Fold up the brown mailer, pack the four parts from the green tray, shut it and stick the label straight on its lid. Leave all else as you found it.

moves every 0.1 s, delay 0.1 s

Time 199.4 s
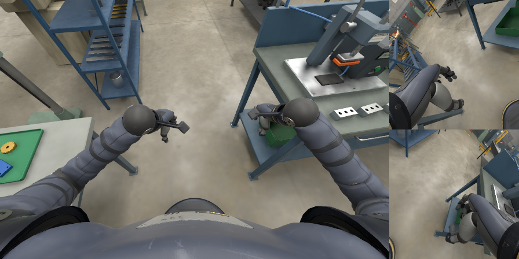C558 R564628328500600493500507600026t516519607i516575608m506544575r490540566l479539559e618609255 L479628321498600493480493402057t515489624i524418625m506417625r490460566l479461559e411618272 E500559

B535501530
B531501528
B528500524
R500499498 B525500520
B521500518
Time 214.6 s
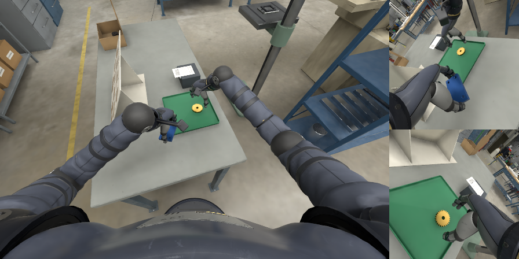C558 R508643377501600499436501576074t515502625i524592626m506591625r490540566l479539560e572606298 L479628323499600493479493402075t515497625i524407625m507407625r490458556l478458551e411617272 E500559

R500500500
hold
R500501500
R500512500
R501523501
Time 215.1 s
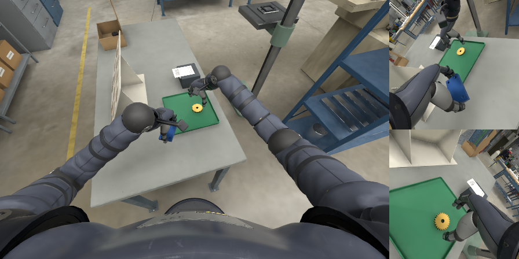C558 R508644378500600500435500576074t515502625i524592626m506591625r490540566l479539560e572607297 L479628323499600493479493402075t515497625i524407625m507407625r490458556l478458551e410617273 E500559

R501528501
R501528500
R500524500
R500517500
R500509499
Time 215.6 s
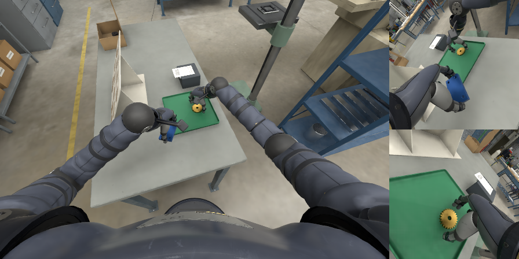C558 R508657378500600500435500576074t515502625i524592626m506591625r490540566l479539560e570610295 L479628323499600493479493402075t515497625i524407625m507407625r490458556l478458551e410617272 E500559

R500503499
hold
hold
Rt500504500i500496500m501495501
Li499509501
Ri500496500m500495500
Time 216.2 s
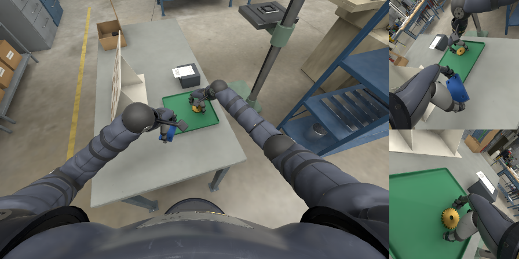C558 R508659378500600500435500576069t515505625i524589626m506589625r490540566l479539560e569610295 L479628323499600493479493402075t515497625i524407625m507407625r490458556l478458551e410617273 E500559

Rt500504500i500496500m500495500
Ri500496500m500495500
Rt500504500i500496500m500495500
Rt500504500i500495500m500495500
Ri500495500m500495500
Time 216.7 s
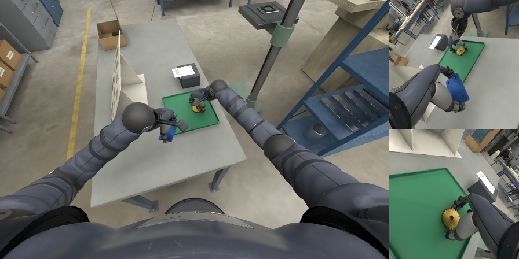C558 R508659378500600500435500576060t515509625i523583626m506583625r490540566l479539560e569610295 L479628323499600493479493402075t515497625i524407626m506407626r490458556l478458551e410617273 E500559

Rt500504500i500495500m500495500
Rt500504500i500495500m500495500
Rt500504500i500499500m500495500
Rt500504500i500501500m500495500
Rt500503500i500498500m500499500
Rt500510499i500494499m500496499r500500498l500500498
Rt501516498i499491499m500493498r500500497l501500497
Rt501517498i499491499m500492498r500500497
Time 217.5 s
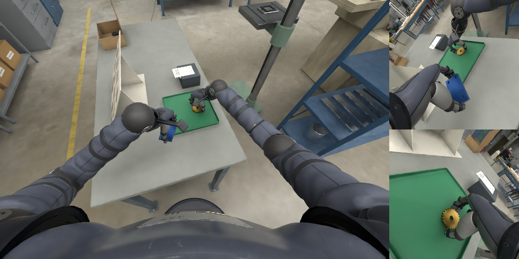C558 R508659378500600500435500576051t515513625i524579625m506577625r490540565l478539559e569610295 L479628323499600493479493402075t515497625i524407626m506407626r490458556l478458551e410617273 E500559

Rt501518497i499490499m500491498r500500497l501501497
Rm500490498r500500497
Rr500500497l500500498
Ri499490499m500491498r500500497l500500498
hold
Rt501518498r500501497l500501498
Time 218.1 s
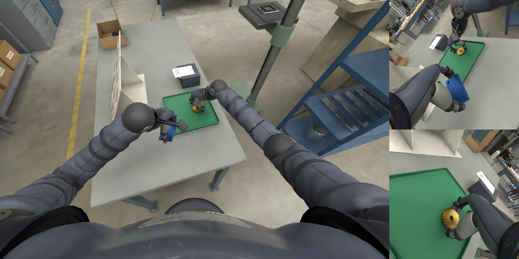C558 R508659378500600500435500576049t515513624i524578625m506576625r490540559l479540554e569610295 L479628323499600493479493402075t515497625i524407626m506407626r490458556l478458551e410617273 E500559

R501500500
R501495500
R501489500r499501499l500501499
R500483500
R499478500
R500473500t501519497r500501499l500501499
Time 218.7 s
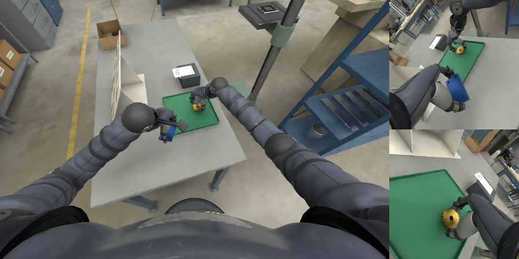C558 R508654378500600500435500576049t515513624i524578625m506576625r490541557l478541552e570609296 L479628323499600493479493402075t515497625i524407626m506407626r490458556l478458551e410617272 E500559

R507475494500502500500
R519482483499507500500
R531487472499511500500
R540486466499514500500
R544485462498516499500
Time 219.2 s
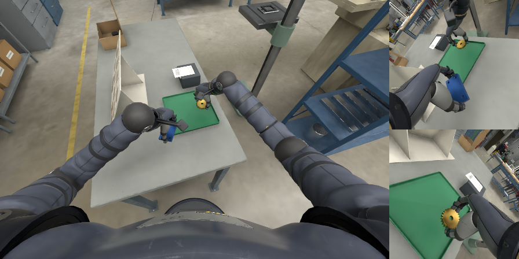C558 R518644369500600499445501584049t515513624i524578626m506576625r490542556l478542551e584613288 L479628323499600493479493403075t515497625i524407626m506407626r490458556l478458551e410617272 E500559

R546484460497516499500
R547483459497517499500
R547483459498517499500
R546484460498517499500
R545485461497516499500
